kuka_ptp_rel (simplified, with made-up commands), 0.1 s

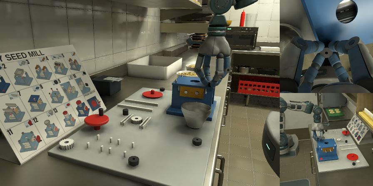R joints 97 -108 1 112 0 66 163, 352 -100 1003, 0 0 -100, -88 -48 0, 19, tips 0 -19 157, 19 0 157, 0 19 157, -18 0 157. Torso joints 573. Base. Camera 308 717 1199, 35 -89 -30, -93 -37 1

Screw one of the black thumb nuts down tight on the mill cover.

GRIP(14.5)
SET_thumb({thumb_x 0.0, thumb_y -17.7, thumb_z 8.8})
SET_index({index_x 26.2, index_y 0.0, index_z 14.6})
SET_middle({middle_x -2.0, middle_y 28.0, middle_z 16.0})
SET_ring({ring_x -26.0, ring_y 0.0, ring_z 15.1})
